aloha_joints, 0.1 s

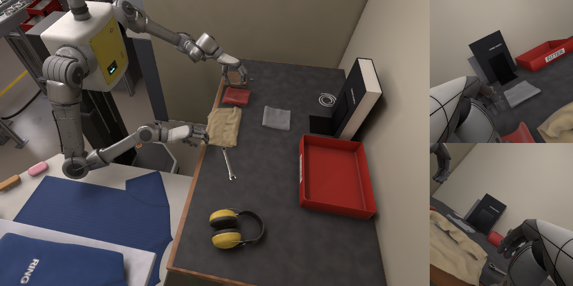R joints -5 30 -24 127 -14 -37 40, 562 -225 970, 65 16 -75, 73 14 67, 52, tips 13 17 134, 25 85 135, 7 85 135, -11 85 131. L joints 37 36 -40 120 16 -77 61, 666 118 1041, 26 -22 -94, -96 6 -28, 50, tips 13 -18 134, 25 -83 135, 6 -83 135, -11 -85 131. Torso joints 790. Base. Camera 761 -887 1820, -12 61 -78, 98 19 -1
[0.639, 0.633, -0.690, 2.095, 0.285, -1.341, 1.068, 0.48, 0.013, -0.018, 0.134, 0.025, -0.083, 0.135, 0.006, -0.083, 0.135, -0.011, -0.085, 0.131, -0.091, 0.522, -0.414, 2.222, -0.248, -0.639, 0.706, 0.51, 0.013, 0.017, 0.134, 0.025, 0.085, 0.135, 0.007, 0.085, 0.135, -0.011, 0.085, 0.131, 0.790, 0.000, 0.000, 0.000]

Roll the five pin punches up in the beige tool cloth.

[0.630, 0.641, -0.685, 2.098, 0.287, -1.335, 1.065, 0.48, 0.013, -0.017, 0.134, 0.025, -0.083, 0.135, 0.006, -0.083, 0.135, -0.011, -0.085, 0.131, -0.135, 0.496, -0.392, 2.186, -0.287, -0.547, 0.695, 0.51, 0.013, 0.016, 0.134, 0.025, 0.085, 0.135, 0.007, 0.085, 0.135, -0.011, 0.085, 0.131, 0.790, 0.000, 0.000, 0.000]
